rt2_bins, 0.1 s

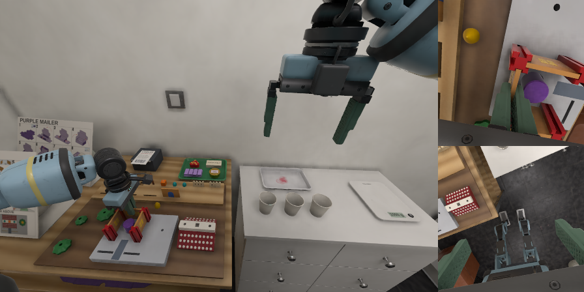R 425 -73 441, 0 0 -100, 0 -100 0, 110. L 425 389 85, 0 -1 -100, -99 -15 0, 4. Base. Camera 141 19 579, 82 18 -54, 21 -98 0

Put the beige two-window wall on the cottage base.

0 128 128 128 128 128 128 0 128 128 128 129 128 128 211 128 128 128
